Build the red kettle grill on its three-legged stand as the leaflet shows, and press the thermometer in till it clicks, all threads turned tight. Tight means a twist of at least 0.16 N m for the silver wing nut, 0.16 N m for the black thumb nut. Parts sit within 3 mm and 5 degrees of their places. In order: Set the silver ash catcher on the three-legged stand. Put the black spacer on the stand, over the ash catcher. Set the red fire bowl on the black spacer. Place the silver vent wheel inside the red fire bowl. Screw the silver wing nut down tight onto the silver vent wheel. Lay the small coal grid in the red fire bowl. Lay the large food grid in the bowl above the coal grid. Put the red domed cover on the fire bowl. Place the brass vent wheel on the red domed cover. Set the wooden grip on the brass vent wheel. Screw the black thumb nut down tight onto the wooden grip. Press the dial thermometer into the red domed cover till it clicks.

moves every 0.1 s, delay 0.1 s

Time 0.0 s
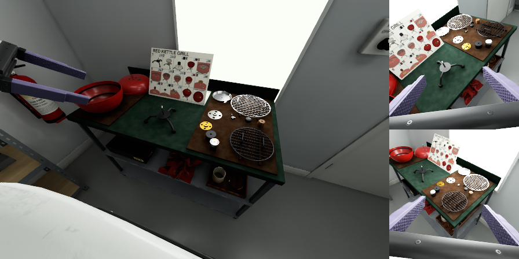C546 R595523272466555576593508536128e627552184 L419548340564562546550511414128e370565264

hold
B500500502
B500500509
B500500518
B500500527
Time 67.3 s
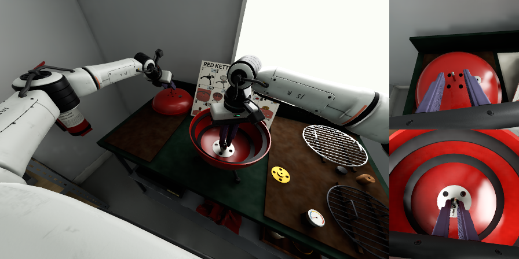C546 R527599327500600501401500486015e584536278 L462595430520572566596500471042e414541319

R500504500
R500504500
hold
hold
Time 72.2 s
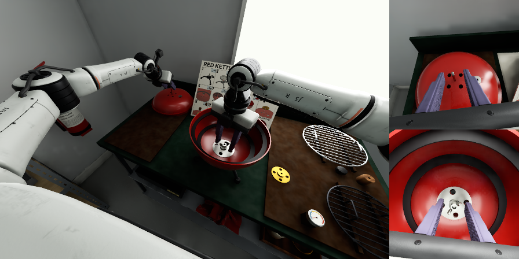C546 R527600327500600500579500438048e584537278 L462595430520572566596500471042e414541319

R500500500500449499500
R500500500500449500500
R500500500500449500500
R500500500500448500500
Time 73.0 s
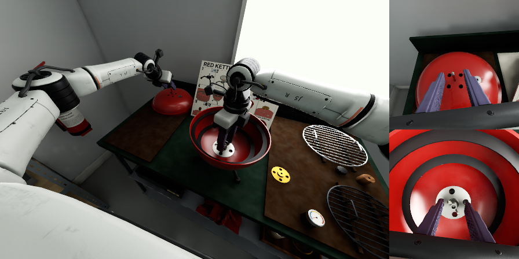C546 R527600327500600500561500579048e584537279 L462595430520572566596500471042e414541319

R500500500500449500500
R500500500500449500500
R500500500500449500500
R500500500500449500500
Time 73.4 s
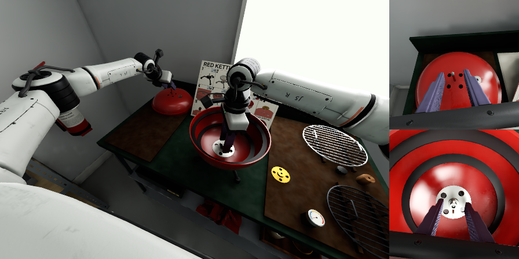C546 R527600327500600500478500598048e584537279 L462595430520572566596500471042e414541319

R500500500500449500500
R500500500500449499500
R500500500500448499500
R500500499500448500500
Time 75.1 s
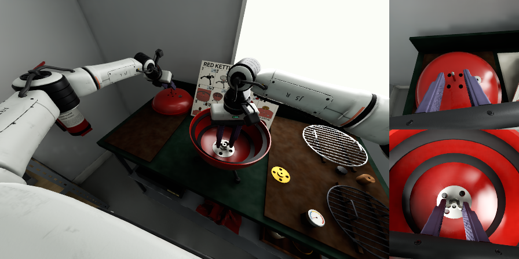C546 R527600327500600500401500513037e584537279 L462595430520572566596500471042e414541319

R500501500500551500500
R500501500500551500500
R500501500500552500500
R500501500500552501500
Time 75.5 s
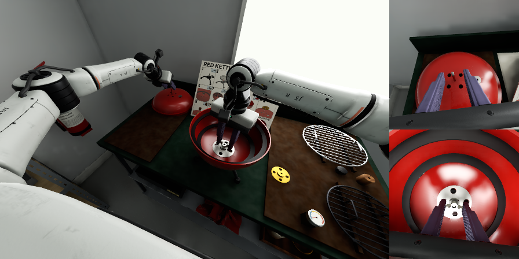C546 R527600327500600500431500573037e584537279 L462595430520572566596500471042e414541319

R500501500500551501500
R500501500500551500500
R500501501500551500500
R500501501500551501500
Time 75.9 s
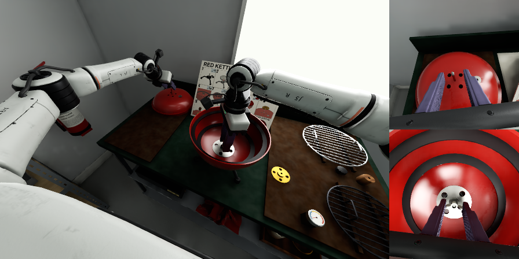C546 R527600327500600500513500599037e584537279 L462595430520572566596500471042e414541319

R500501501500552500500
R500501501500552500500
R500501501500551501500
R500501501500551501500
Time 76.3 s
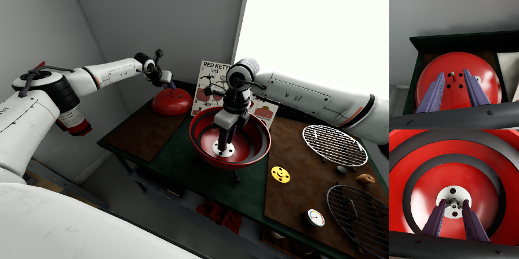C546 R527600327500600500573500568037e584537279 L462595430520572566596500471042e414541319

R500501501500552500500
R500501501500552500500
R500501501500551501500
R500501501500551500500
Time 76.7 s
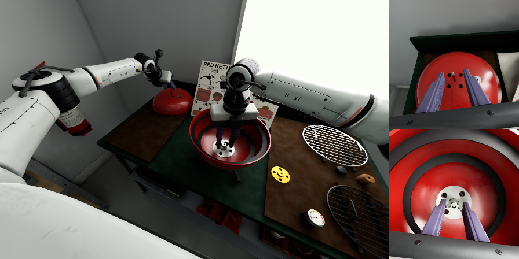C546 R527600327500600500599500486037e584537279 L462595430520572566596500471042e414541319

R500501501500551500500
R500501501501552501500
R500501501501552500500
R501501501500551500500
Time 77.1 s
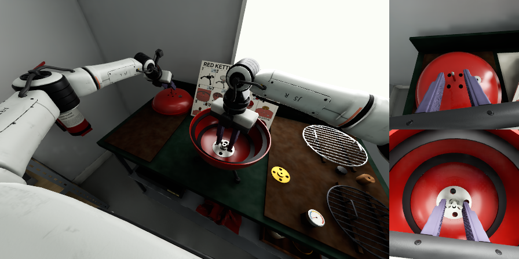C546 R527600327500600500560500420037e584537279 L462595430520572566596500471042e414541319

R501501501500547501500
R501500501501530500500
hold
hold
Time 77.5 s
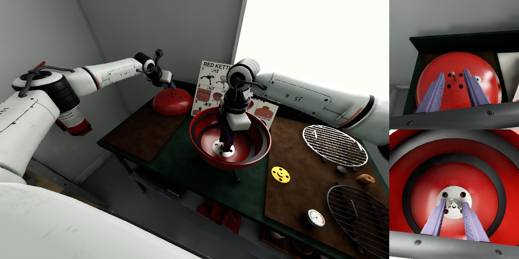C546 R527600327500600500509500400037e584537279 L462595430520572566596500471042e414541319

hold
R501500501500500500512
hold
hold
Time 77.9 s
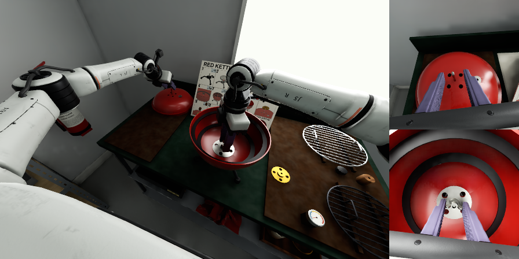C546 R527600327500600500509500400037e584537279 L462595430520572566596500471042e414541319

hold
hold
R500500500
R499500500501488500500
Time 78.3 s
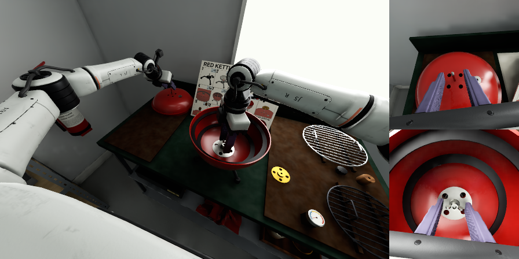C546 R527600327500600500509500400049e584537279 L462595430520572566596500471042e414541319

R499500500501468500500
R500500500500454500500
R500500500500449500500
R500500500500448500500
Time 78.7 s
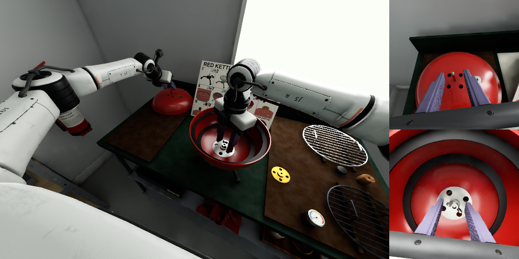C546 R527600327500600500557500418049e584537279 L462595430520572566596500471042e414541319

R500500500500449499500
R500500500500449499500
R500500500500449500500
R500500500500449500500
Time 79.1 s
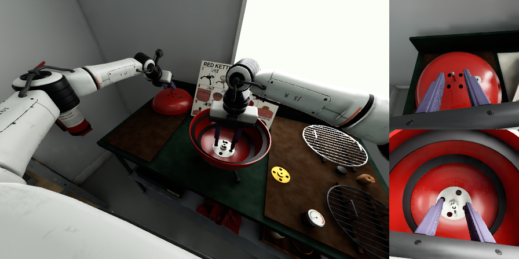C546 R527600327500600500600500492049e584537279 L462595430520572566596500471042e414541319

R500500500500449500500
R500500500500449500500
R500500500500449500500
R500500500500449500500
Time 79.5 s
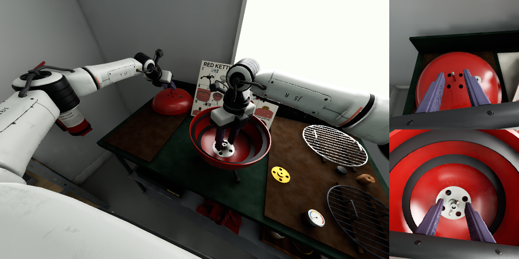C546 R527600327500600500582500557049e584537279 L462595430520572566596500471042e414541319

R500500500500449500500
R500500500500449500500
R500500500500448500500
R500500500500448500500
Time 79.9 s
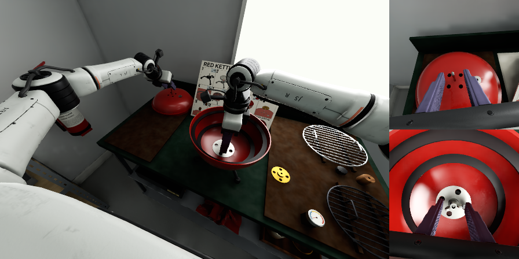C546 R527600327500600500517500598049e584537279 L462595430520572566596500471042e414541319

R500500500500449500500
R500500500500449500500
R500500500500449500500
R500500500500449499500
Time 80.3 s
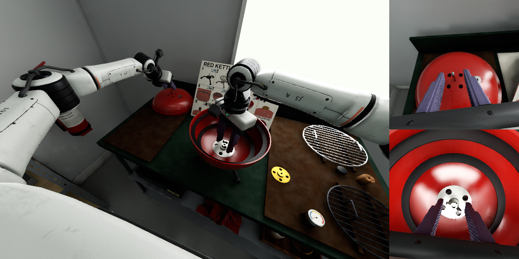C546 R527600327500600500435500576049e584537278 L462595430520572566596500471042e414541319

R500500500500449499500
R500500500500449500500
R500500500500449500500
R500501499500461500500
